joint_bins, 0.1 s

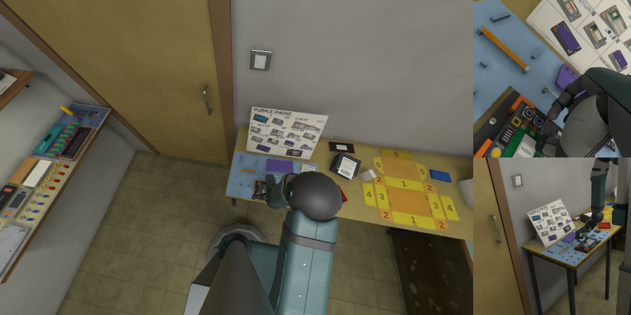R joints -89 62 117 -35 0, 55 480 30, 0 0 -100, 2 100 0, 0, tips 18 34 106, 19 55 108, 6 43 67. Torso joints 802. Base. Head 100 66. Camera -71 232 908, -7 40 -91, 98 18 0

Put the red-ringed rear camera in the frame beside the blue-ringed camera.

128 129 127 127 128 0 128 128 128 128 128 128 128 128 128 128 128 128 128 128 128
